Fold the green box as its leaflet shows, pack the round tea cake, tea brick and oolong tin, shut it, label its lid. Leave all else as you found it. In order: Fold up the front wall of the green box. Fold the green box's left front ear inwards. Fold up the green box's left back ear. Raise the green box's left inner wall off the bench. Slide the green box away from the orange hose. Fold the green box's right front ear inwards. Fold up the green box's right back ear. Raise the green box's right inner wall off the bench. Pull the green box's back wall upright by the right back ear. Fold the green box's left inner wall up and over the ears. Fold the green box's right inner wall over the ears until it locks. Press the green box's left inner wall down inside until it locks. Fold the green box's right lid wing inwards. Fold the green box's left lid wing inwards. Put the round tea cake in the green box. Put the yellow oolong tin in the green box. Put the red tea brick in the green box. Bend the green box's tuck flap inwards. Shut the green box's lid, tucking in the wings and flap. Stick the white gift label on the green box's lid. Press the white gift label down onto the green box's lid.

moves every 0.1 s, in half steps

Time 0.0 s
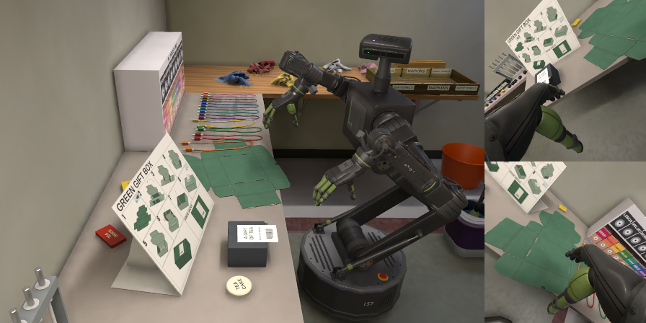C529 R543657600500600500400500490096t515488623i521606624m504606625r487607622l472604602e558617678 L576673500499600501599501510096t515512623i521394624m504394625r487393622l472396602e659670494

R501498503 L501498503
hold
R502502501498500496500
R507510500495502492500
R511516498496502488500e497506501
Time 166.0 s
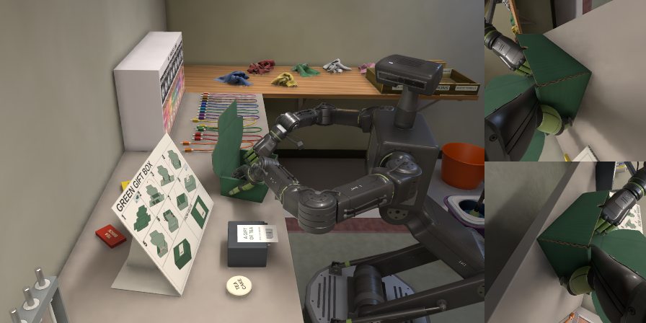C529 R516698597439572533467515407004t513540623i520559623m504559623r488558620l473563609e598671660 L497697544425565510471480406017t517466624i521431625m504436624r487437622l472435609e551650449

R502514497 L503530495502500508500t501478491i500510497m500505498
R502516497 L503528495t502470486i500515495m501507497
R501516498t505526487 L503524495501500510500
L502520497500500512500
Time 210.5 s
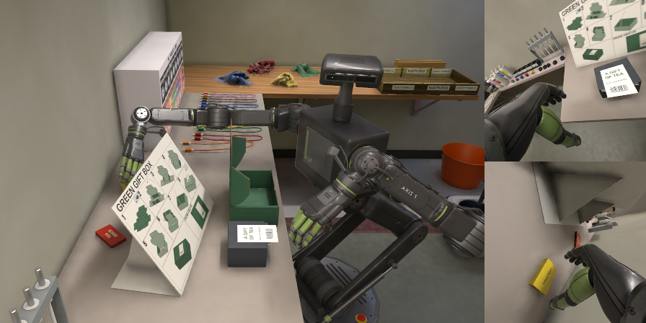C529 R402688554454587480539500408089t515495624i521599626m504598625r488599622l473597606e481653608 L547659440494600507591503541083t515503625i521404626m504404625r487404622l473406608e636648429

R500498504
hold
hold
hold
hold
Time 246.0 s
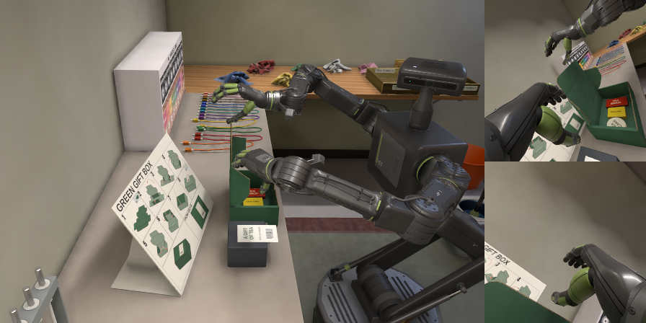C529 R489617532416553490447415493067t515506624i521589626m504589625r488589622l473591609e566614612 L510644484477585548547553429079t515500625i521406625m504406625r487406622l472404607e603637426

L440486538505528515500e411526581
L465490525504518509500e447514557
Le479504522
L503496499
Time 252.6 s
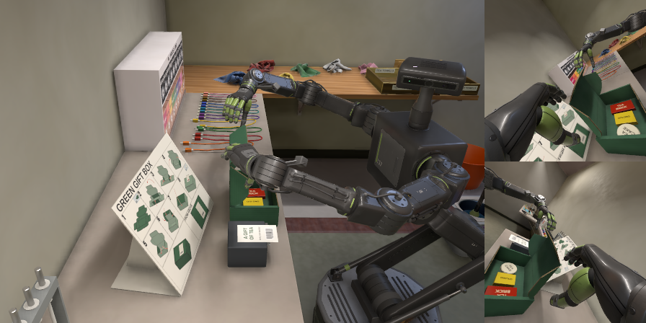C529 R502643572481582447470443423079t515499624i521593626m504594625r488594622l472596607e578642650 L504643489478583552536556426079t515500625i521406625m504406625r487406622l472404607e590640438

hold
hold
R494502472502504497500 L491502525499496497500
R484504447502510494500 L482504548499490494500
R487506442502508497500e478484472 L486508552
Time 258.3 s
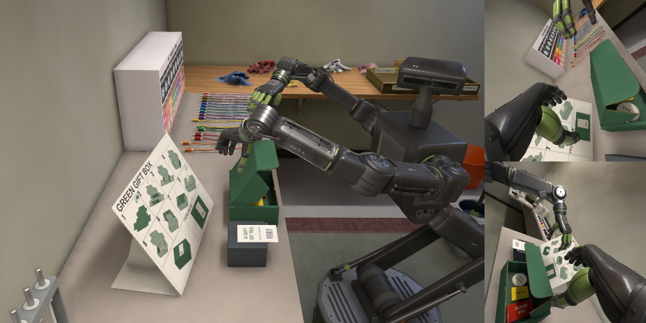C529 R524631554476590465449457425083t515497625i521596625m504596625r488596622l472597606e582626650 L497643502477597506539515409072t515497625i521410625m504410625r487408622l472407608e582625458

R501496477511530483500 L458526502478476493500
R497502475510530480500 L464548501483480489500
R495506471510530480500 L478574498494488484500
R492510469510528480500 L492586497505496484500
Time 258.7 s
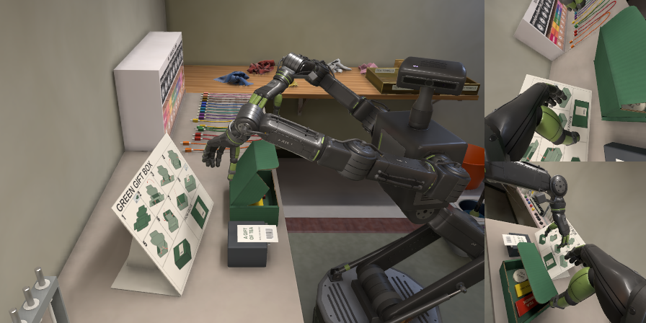C529 R524632549483596477428472437085t515497625i521597625m504596625r488597622l472598606e579616641 L490653502486599492552500415072t515497625i521410625m504410625r487408622l472407608e577627474

R491514466511526479500e483460442 L500558496505500492500
R492514464512526477500
R494512468511526479500
R492514471511524479500 L505496503
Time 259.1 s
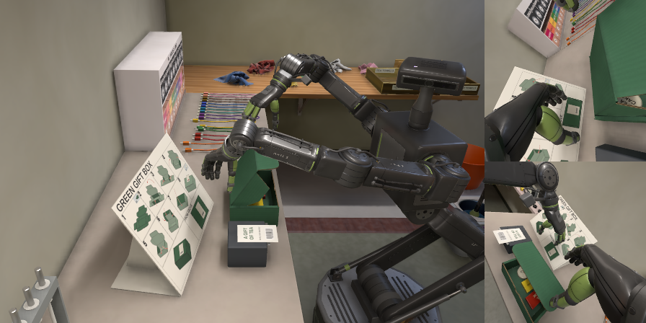C529 R522636542496599488413490451085t515497625i521597625m504596625r488597622l472598606e576609628 L489661501490599494552500415072t515497625i521410625m504410625r487408622l472407608e576631473

R489516469511524479500 L503498502
R487518468511526479500
R490518467512526477500
R492516469512526477500
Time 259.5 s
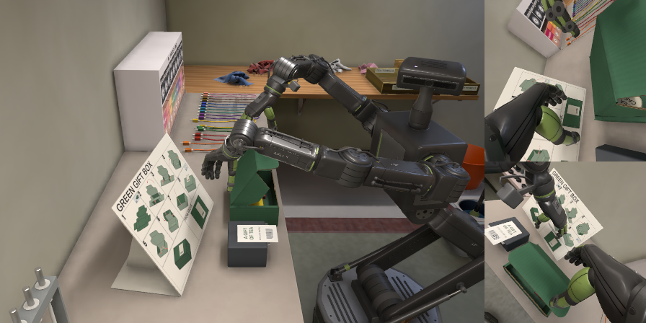C529 R519640536512599496405510469085t515497625i521597625m504596625r488597622l472598606e571606612 L489661502490599494552500415072t515497625i521410625m504410625r487408622l472407608e576631473

R490516470511526479500
R489516472511526479500
R490516470511526479500
R492514471510522480500
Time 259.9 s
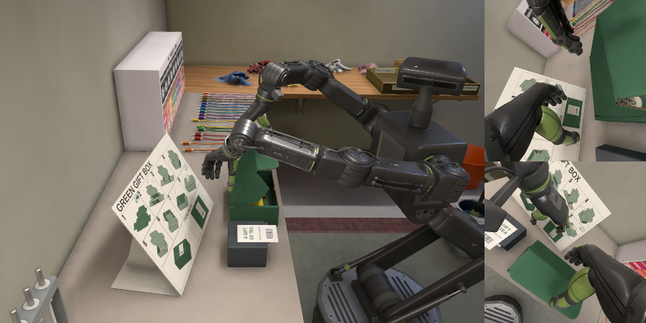C529 R517644529529596500405529490085t515497625i521597625m504596625r488597622l472598606e569607594 L489661502490599494552500415072t515497625i521410625m504410625r487408622l472407608e576631473

R496510483506514487500
hold
hold
hold
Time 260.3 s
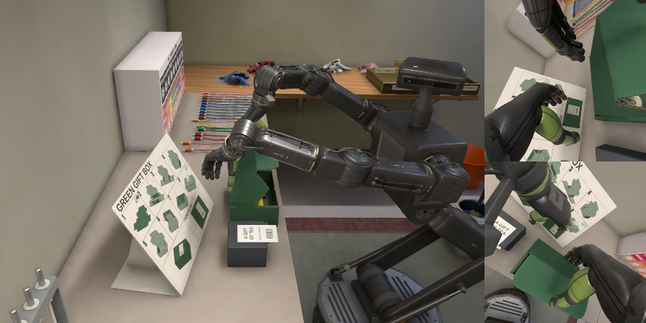C529 R516645527534594501406534497085t515497625i521597625m504596625r488597622l472598606e568608588 L489661502490599494552500415072t515497625i521410625m504410625r487408622l472407608e576631473

hold
hold
L504498500
L506498502
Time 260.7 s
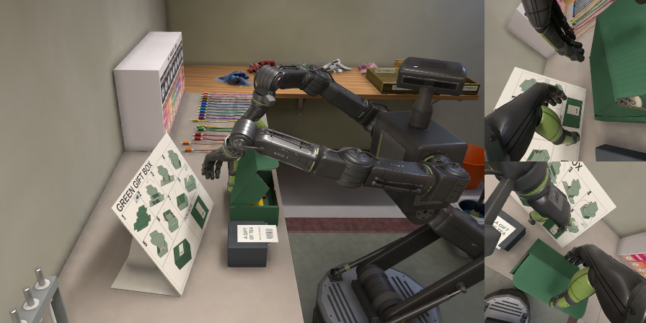C529 R516645527534594501406534497085t515497625i521597625m504596625r488597622l472598606e568608588 L490661502490599494552500414072t515497625i521410625m504410625r487408622l472407608e576631473

hold
hold
hold
R503506499499500497500 L506526502504500493500t500498500i500503500m500501500r500502500l500501501
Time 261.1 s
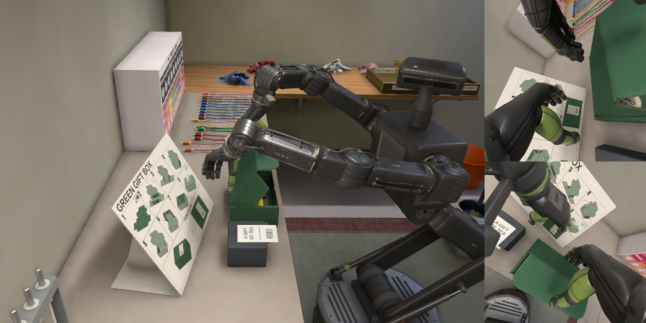C529 R516645527534594501406534497085t515497625i521597625m504596625r488597622l472598606e568608588 L490661502490599494552500415072t515497625i521410625m504410625r487409622l472407608e576631472

R504516500502500494500 L510554504507498488500t500493500i500505500m500502500
R504522500501500491500 L511566505507498488500t500498500i500502500m500501500
R504520500501500491500e497508493 L510562504507498488500i500499500
R506518502500500493500 L511562505507500488500t500503500
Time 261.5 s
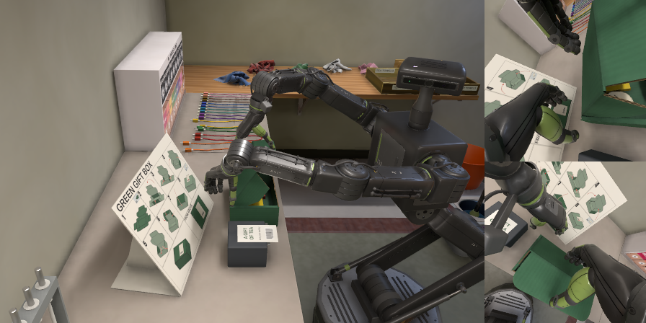C529 R517650527540592502408540497085t515497625i521597625m504596625r488597622l472598606e567610587 L491674502499600500553500415066t515494625i521413625m504411625r487410622l472408608e575638470

R507518500500500493500 L513560506507500488500t500501500i500499500m500501500r500501500l500501500
R506518502500500493500 L515554507506498490500e499526494
R506518502t500504500i500494500m500495500r500495500l500499501 L517546511505498492500
R511518502501500510500l500496502 L521528511504496493500l500501501
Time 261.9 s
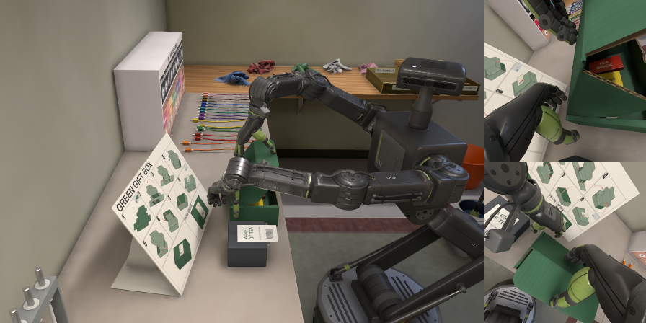C529 R518655527543590502410543497081t515498625i521594625m504594625r488595622l472598606e566612587 L495688504508600505554500416068t515495625i521412625m504412625r487411622l472410608e575645468

R516518501500500526500l500499501 L525512513l500500501
R522518502499500535500t500501500i500499500m501500500r500495500l500494502 L518504509l500501501
R522520502498500537500t500507501i500497501m500499500r500495500l500495502 Ll500501500
R518520502498500537500r500501500l500499500e517474532 Ll500499500
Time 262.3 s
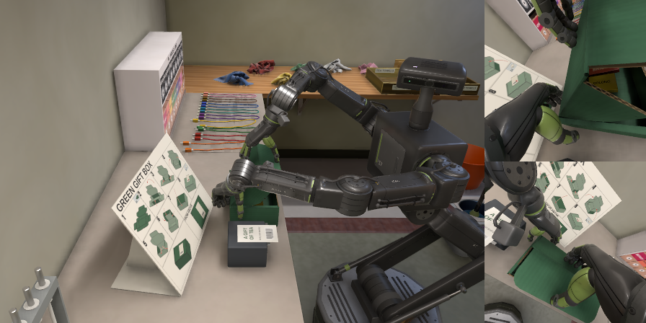C529 R522660527519598501402519497076t515501625i521591626m504592625r488589622l473589609e568608598 L497689506508599506555500416068t515495625i521412625m504412625r487411622l473411609e576646463

R516520501499500535500t500509501i500495501m500497500r500497500l500498500 Li500501500l500499500
R513516501499500532500t500506500i500497500m500498500
R506514502500500531500
R502512501499500528500i500498500m500499500r500498500
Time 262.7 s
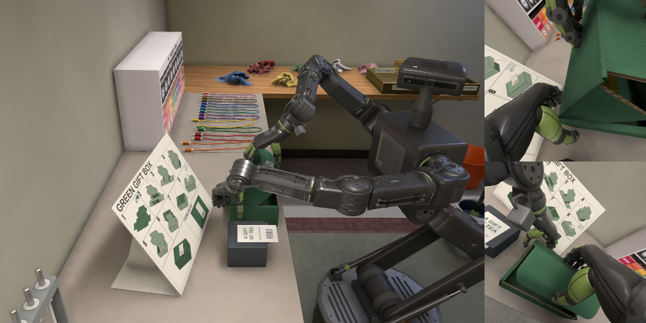C529 R523663527494600500400494497069t515505625i521588626m504590625r488587622l474584610e572603602 L497689506509599506555500416067t515495625i521412625m504412625r487411622l473411609e576646463

R500512500499500528500t500504500i500497500m500498500r500497500l499501499
R500512500501500529500t501505500i500497500m500497500l499501499
R502514501501500529500i500497500m500497500r500497500l499501499e506490487
R502512501501500529500t501505500i500497500m500497500r500497500l499501498
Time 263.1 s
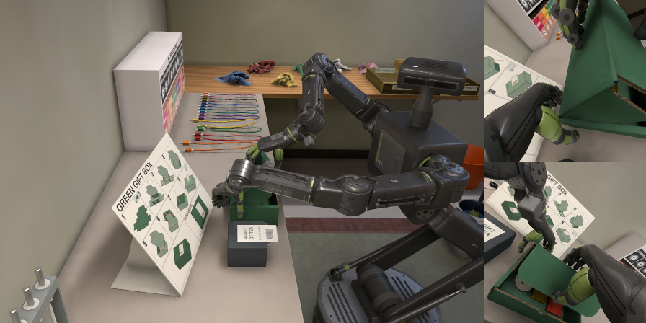C529 R522666527473596499404473496063t515508625i521584626m504587625r488583622l474582611e573601601 L497689506509599506555500416067t515495625i521412625m504412625r487411622l473411609e576646463

R502512501499500528500t500505500i500497500m500497500r500497500l499500498e493508489
R504514500499502523500t500506500i500496500m500497500r499496500l499499498e485518493
R506516502500502519500t501506500i500496500m500496500r499496500l499498499e484520492
R509516501501500517500t501506500i500496500m500496500r500496500l500497500e485520490
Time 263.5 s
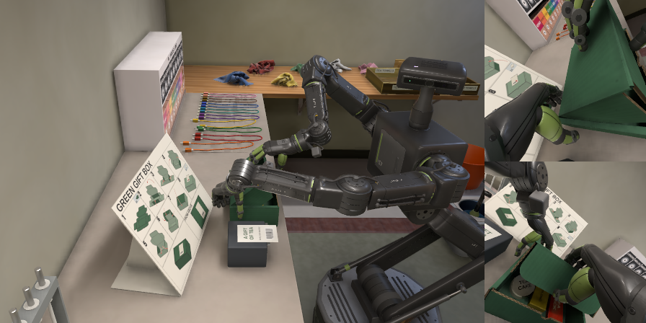C529 R523669527458591498409458497055t515512625i520581626m504583625r487579622l472581609e571603599 L497689506509599506555500416067t515495625i521412625m504412625r487411622l473411609e576646463

R509516501501500517500t501506499i500496499m500496499r500496500l500497500e485520490
R509520501500502514500i500495499m500496499r500499500l500497500e483524489
R509524501500502512500t500506499i500495499r500499500l500497500e481528488
R509522501t500507500i500495500l500497500e483528494
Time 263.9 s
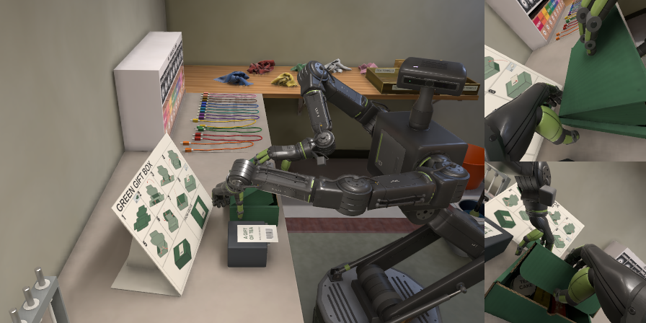C529 R525673527449586498414449497052t515512624i520579625m504580624r487578622l472577609e568608597 L497689506509599506555500416067t515495625i521412625m504412625r487411622l473411609e576646463

R506518502500500500500m500498501e486524500
R504516500500500493500t501507500e489518502
R504512500502502489500r500499500
R502510501500502488500
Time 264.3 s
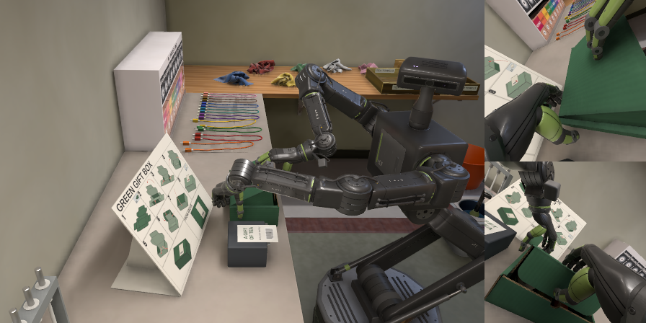C529 R526675527453588498412453497051t515513624i520579625m504579625r487578622l472575609e566610598 L497689506509599506555500416067t515495625i521412625m504412625r487411622l473411609e576646463

R502510501500500488500r500499500
Li500500501
hold
Rr500499500
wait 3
Li501501499
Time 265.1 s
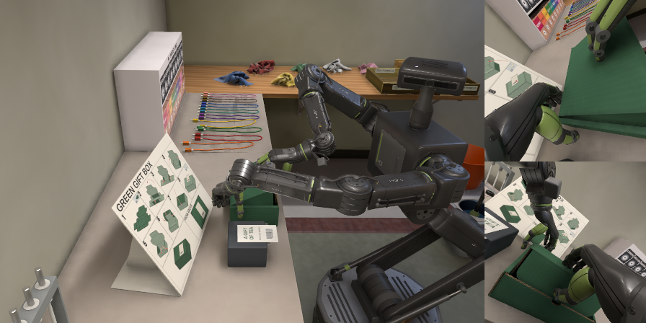C529 R527676527456590498410456497050t515513624i520578625m504579625r487577622l472575609e566611599 L497689506509599506555500416068t515495625i521412626m504412625r487411622l473411609e576646463

L500498500
hold
hold
R501504506502502482500t500505500i500498500
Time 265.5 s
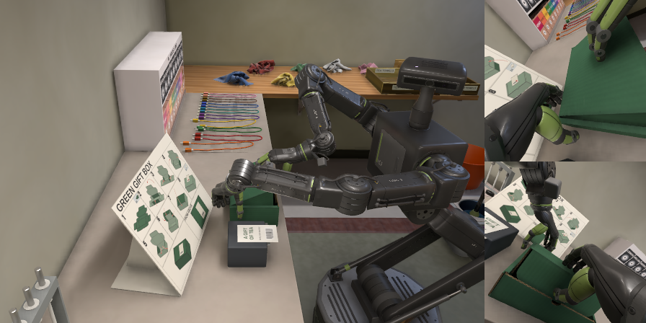C529 R527676527457590498410457497050t515513624i520578625m504579625r487577622l472575609e566611599 L497689506509599506555500416067t515495625i522412625m504412625r487411622l473411609e576646464

R504502509503502469500t500502500i500499500m500499500
R505502510504500464500t500498500i500501500m500501500r500501500l500501500
R507504511502500463500 Li499500500
R504504509502502463500e499506516
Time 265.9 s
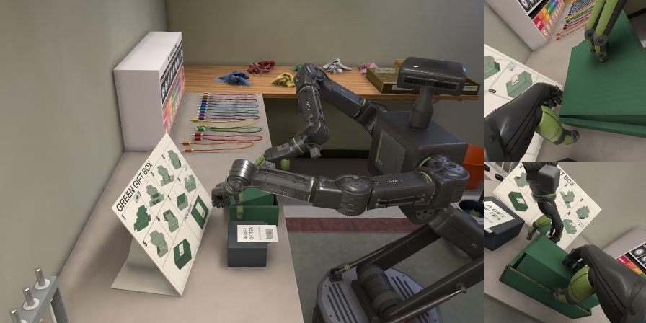C529 R529676529481598499402481496054t515513624i521580625m504583626r487577622l472576609e566611604 L497689506509599506555500416067t515495625i521412625m504412625r487411622l473411609e576646464

R503506507501502465500r500501500e497508508
R502510504501500465500
R502514504501500468500m499496500
R503516502501500472500
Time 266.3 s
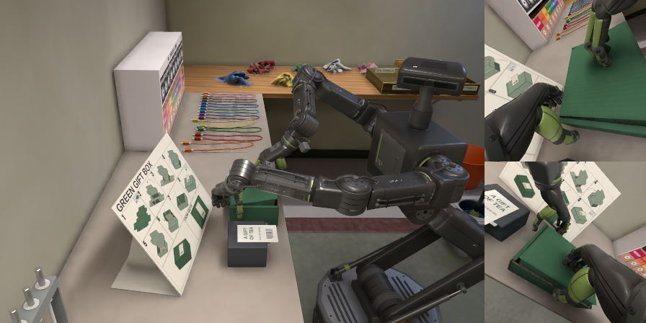C529 R529678529503600500400503496054t515512624i521580625m504583626r487578622l472576609e565613605 L497689506509599506555500416067t515495625i521412625m504412625r487411622l473411609e576646464

R503516502502500478500m499495500
R503518502502500482500m500495500
R503518502501500484500
R502512501m500497500
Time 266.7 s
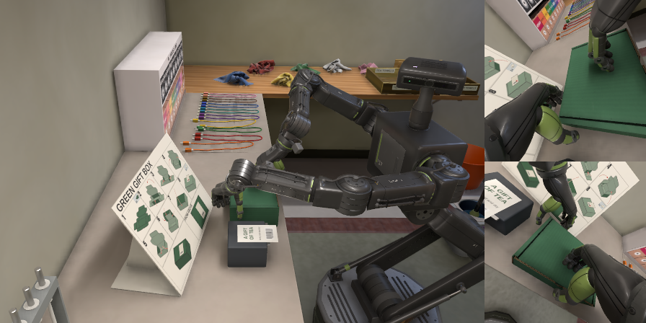C529 R530681529514599500401514496052t515512624i521580625m504578626r487578622l472576609e564617605 L497689506509599506555500416067t515495625i521412625m504412625r487411622l473411609e576646464

Rm500501500
Rm500502500
hold
R504500500t500507500i500494500m500495500r500495500l500496500 L503494502t500495500i500507500m500506500r500505500l500504500
R504482500t500512500i501489500m500492500 L502472501t500489500i500513500m500512500r500511500l500510500
R502462501t500504500i500498500m500499500r500497500l501500500 L502448501500498500500t500489500i500513500m500512500r500512500
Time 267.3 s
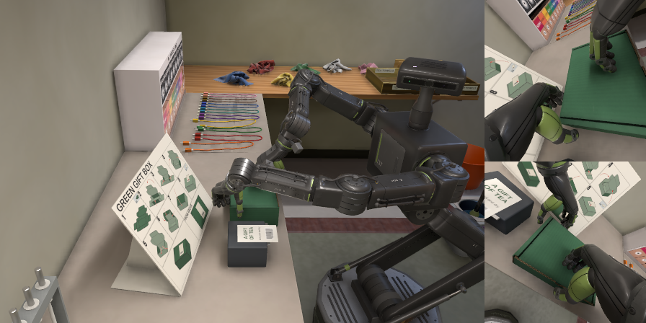C529 R530680529515599500401515496043t515517625i521575625m504575626r487574622l472573609e564617605 L497687506509599506555500416058t515491625i521418625m504417625r487416622l473416611e576645464

R502448501t501509498i500496499m500497499r500496500l500498500e511478498 L503438502t500489500i500497500m500512500r500512500
R503450502t501514497i500493499m500495499r500496500e511478498 L504438500t500501500i500499500m500500499r500506500l499504499
R503470499t500504500i500495500m500495500l500498500 L504440500t500494499i500505499m500501499r500506500l500506500
Rt499497501i500501500m501500500 L502444501t501489498i500513499m500502499r500504500l500507500
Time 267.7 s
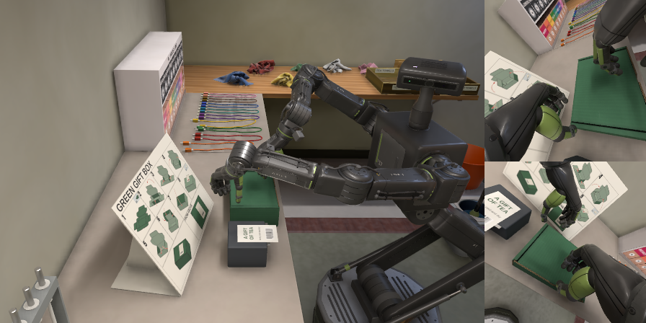C529 R530670529515599500401515496025t516529623i521568625m504571625r487570622l472572609e566613605 L497674506509599506555500417046t515484625i521421625m504424625r487427622l472424609e576638467

R502498501t500501500i500499500m500499500 L502466501t500495500i500505501m500504501
Rt500497500i500501500m501500500 Lt500497501i500503501m500504501l500502500
R502498501t500504500i500497500m500498500 Lt499502500i500499500m500499500
Rt500508499i500495500m500497500 Lt500492499i500505499m500502500
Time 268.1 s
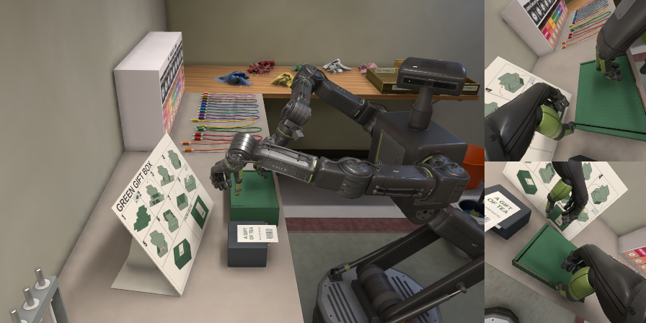C529 R530671529515599501401515496029t515526624i521569625m504571625r487570622l473572609e566613605 L497670506509599506555500417034t515477625i521429626m504429625r487430622l473428609e576636469

Rt501511498i500494499m500497499 Lt499500500i501501500m501500500
Rt501510498i500494499m500496499 Lt500505501i500495501m500505498r500501499
Ri500497499 Lt500517502i498482502m501517487r501512493l501505499
Rt500502499 Lt500526501i496475501m501527468r502526476l504521489
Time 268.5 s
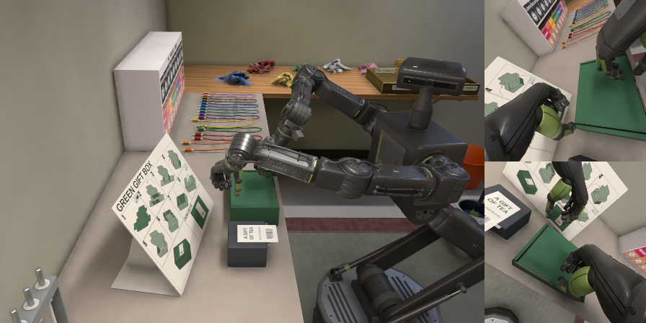C529 R530671529515599501401515496012t516537622i521563624m504566624r487570622l473572609e566613605 L497670506509599506555500417036t515481625i521424626m504435622r488433620l473429609e576636469

Lt501528499i495471497m502522458r502529455l507534468
Lm501509467r503518457l506527458
Lt500514497m501500481r501503472l503512465
Lm500500492r500499487l500500480
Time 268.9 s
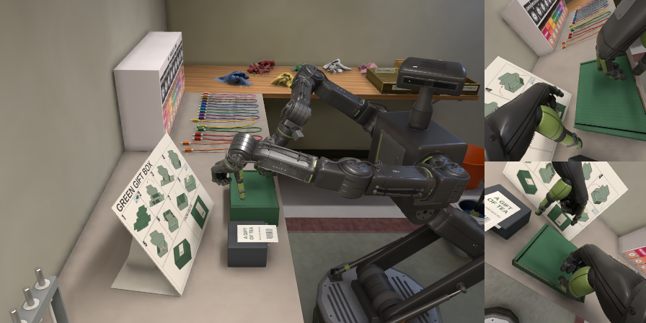C529 R530671529515599501401515496011t516538621i521562624m504566624r487570622l473572609e566613605 L497670506509599506555500417068t516508624i516396624m506455579r490461572l479463568e576636469

Lm500501495r500499495l500499494
Lr500500497l501500498
R501498503500498500500t499490503i500504501m500501501r500497500l500497500 L508496495499496502500t500485501i499517502r500500498l500499498
R495498508500490500500 L520496487501490506500t500484502i499519502
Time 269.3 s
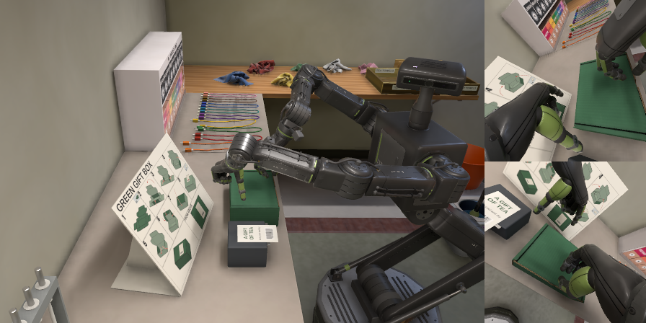C529 R530671530515599501401515495013t516536622i521563624m504566624r487569622l473572609e566613605 L497670506508599506556500417067t515510624i515398624m506456574r490460567l479462561e576636467

R493496512499484502500i500503501 L531496477502484508500t500485501i500517501e533494407
R493496515499482502500i500501501 L535496475503480507500t500489500i500512500
R490496520498476503500 L544494471504476509500t500490500i500512500
R485498524496470502500 L553496465502472511500t500488500i500512500
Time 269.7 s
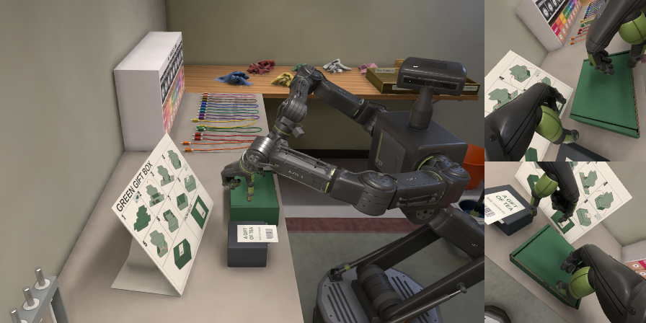C529 R528670532514599502402514484023t515528624i521566625m504567625r487567622l473569609e566615611 L503669501502600508566504425041t515493625i515417625m506456574r490460566l479461560e585635446

R484496525496468502500 L558494461503468514500t500489500i500512500
R484496525498468503500 L559494464503468514500t500491500i500505500
R484496525498468503500 L559494464504468512500t500491500i500505500
R483498527497468501500 L559496464504468512500t500500499i500504499e569486447
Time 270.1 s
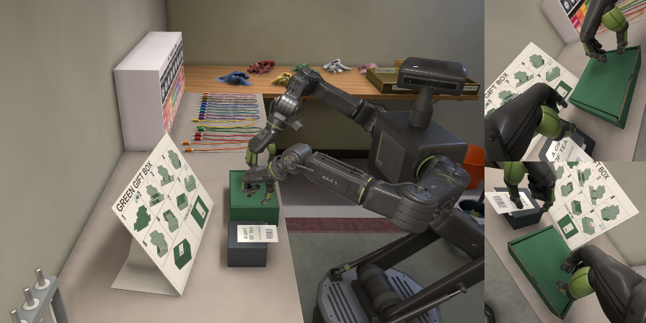C529 R523670538511599503410511457023t515528624i521566626m504567625r487567622l473569609e566620620 L516668491488599509583515446022t515480625i515429625m506456574r490460566l479461560e602632428

R483498527497468501500e504518531 L559496464504468512500t501495498i501511498m500500499r500500499l500500499e568488453
R483498527498468503500 L557494465504468512500t500498500i500502500m500500501r499500500l501500500
R484496525498468503500 L556492464504468512500t501491499i501505499m500500499r500500499l500500499
R486496526496468502500 L554494463502468511500t499500501i499496501m500500501r500500501l500500501
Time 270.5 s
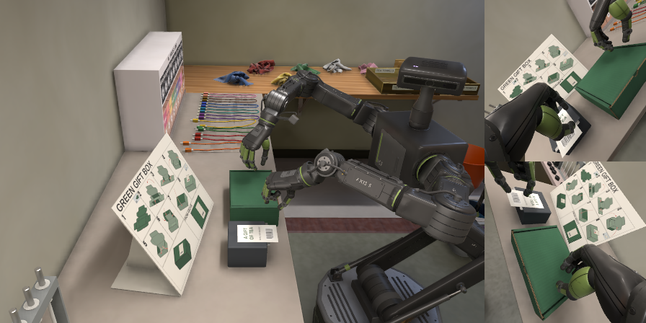C529 R519670543509600504423509436023t515528624i521566626m504567625r487567622l473569609e566624626 L528667483476597507592525468015t515475624i516435625m506457574r490460566l479461559e617632419

R483498527496468502500 L554496463501468513500t500498500i500501500l500501500
R482498529498468503500 L552498467503470514500t499502501i499496501l500500501
R485496528498468503500 L545504470503472518500
R485496528496468502500 L536512473504476524500
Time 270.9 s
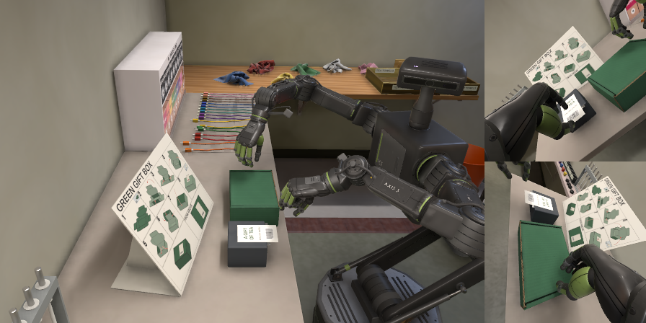C529 R515669549506600503441506419023t515528624i521566626m504567625r487567622l473569609e566630631 L539667475464593502593536491015t515475625i515432625m506457574r490460566l478461560e629636413

R483498527496468502500 L525520480503482528500
R483498527498468503500 L513528487501488532500
R483498527498468503500 L503532495500494533500
R482498529498468503500 L497534498501498536500
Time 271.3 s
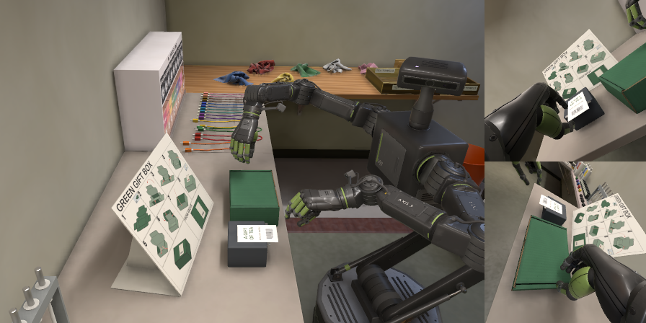C529 R511669555503600502462503407023t515528624i521566626m504567625r487567622l473569609e566635631 L541673471443582499582557501016t515475625i515432625m506457574r490460566l478461560e635645410

R483496530499466502500e493508489 L493536500501500536500
R485496528497466501500e492506486 L492536502501500536500e492532502
R483496527496468502500 L489538502500500538500
R484498525498470503500 L491534504499500535500
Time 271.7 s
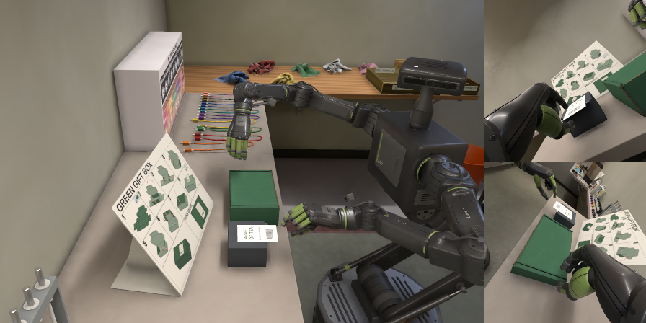C529 R506669561501600500486500401023t515528624i521566626m504567625r487567622l473569609e564637629 L538681471423564499564577501016t515475625i515432625m506457574r490460566l478461560e634653410

R489498517499480502500 L496522502500500522500
hold
hold
L501496503499500502500
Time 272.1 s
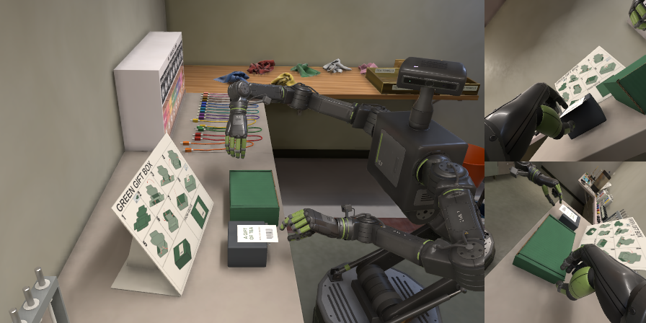C529 R505669563501600500495500400023t515528624i521566626m504567625r487567622l473569609e563638627 L537684471417556499556583501016t515475625i515432625m506457574r490460566l478461560e633656411

hold
hold
hold
L502496501
hold
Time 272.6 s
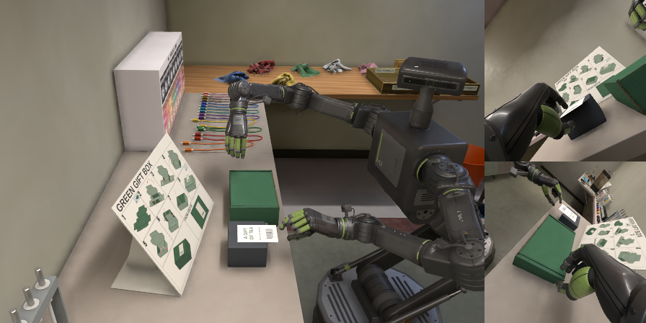C529 R505669563500600500495500400023t515528624i521566626m504567625r487567622l473569609e563638627 L537684471417556499556583501016t515475625i515432625m506457574r490460566l478461560e632656411

R502496504 L502494501
hold
R502498501
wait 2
L481498497
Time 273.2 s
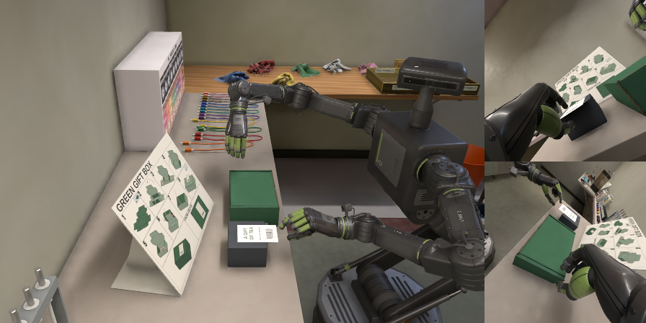C529 R505668563500600500495500400023t515528624i521566626m504567625r487567622l473569609e563638627 L537684471417556499556583501016t515475625i515432625m506457574r490460566l478461560e632656411

L459498493
L457498494
L466498497
L483496501
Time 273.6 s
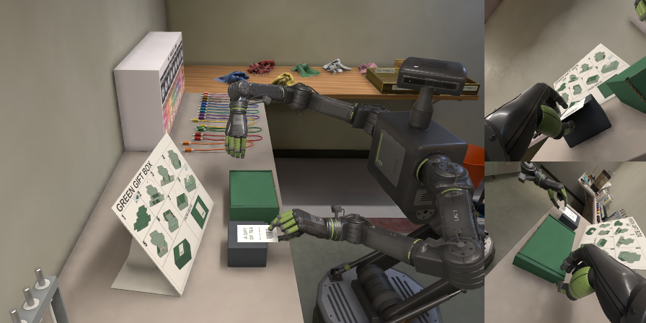C529 R504669563500600500495500400023t515528624i521566626m504567625r487567622l473569609e563638627 L528684470417556499556583501016t515475625i515432625m506457574r490460566l478461560e627656412

hold
hold
L502498501t500493500i500505500
hold
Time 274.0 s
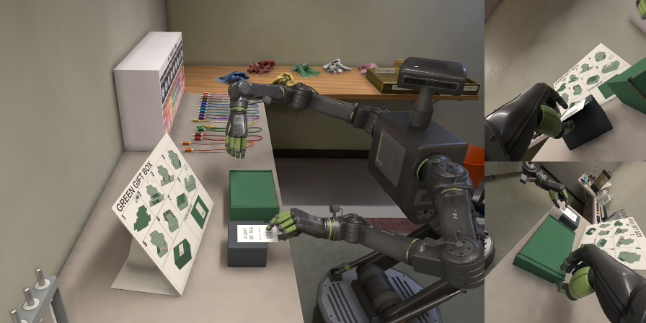C529 R505668563500600500495500400023t515528624i521566626m504567625r487567622l473569609e563638627 L528684470417556499556583501012t515472625i515434626m506457574r490460566l478461560e627656412

Lt500493500i500505500
Lt500494500i500505500
Lt500495500i500505500
Lt500495500i500506500
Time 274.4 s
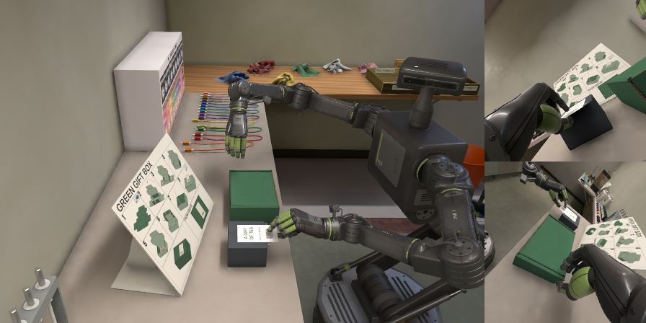C529 R505668563500600500495500400023t515528624i521566626m504567625r487567622l473569609e563638627 L528684470417556499556583501002t515465625i515440626m506457574r490460566l478461560e627656412

Lt500494500i501506500
Lt500494500i501506500
Lt500494500i501506500
Lt500497499
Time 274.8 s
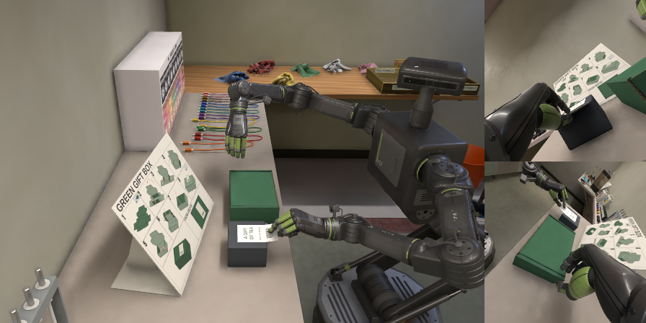C529 R505668563500600500495500400023t515528624i521566626m504567625r487567622l473569609e563638627 L528683470417556499556583501000t515460625i516444627m506457574r490460566l478461560e627656412

Lt501494497i501506497m500500499r500500498l501500498
Lt501492497i501508496m500500497r500500497l501500497
hold
Lt500494498m500500497r500500497l501500497
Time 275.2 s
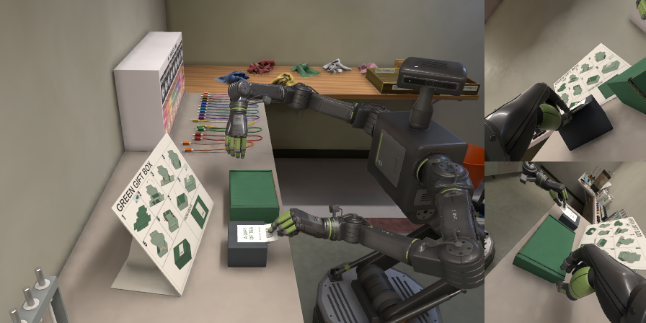C529 R505668563500600500495500400023t515528624i521566626m504567625r487567622l473569609e563638627 L528683470417556499556583501000t515458624i516444626m506456572r490460564l479461557e627656412

Lm500500497r500500497
Lm500500497l500500498
Lm500500497r500500497l500500498
L502496501
